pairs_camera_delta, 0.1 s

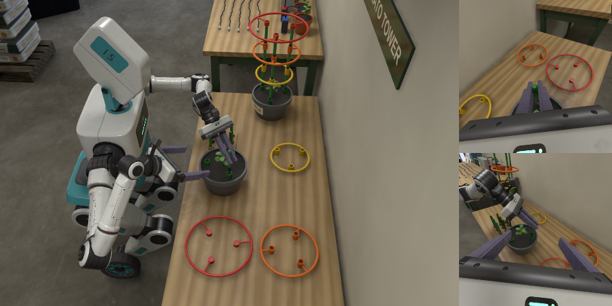R -124 29 1327, 66 -5 75, 62 60 -50, 128. L 9 27 1487, 44 89 11, -80 44 -40, 13. Base. Camera 1333, -1 -68 -73

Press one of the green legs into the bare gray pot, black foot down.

R: position x=+0 y=+0 z=+0 | L: position x=-1 y=+9 z=+8 rotation rx=-0.5 ry=+0.3 rz=+0.4 grip=-13 | base forward=+0 left=+0 turn_left=+0.0
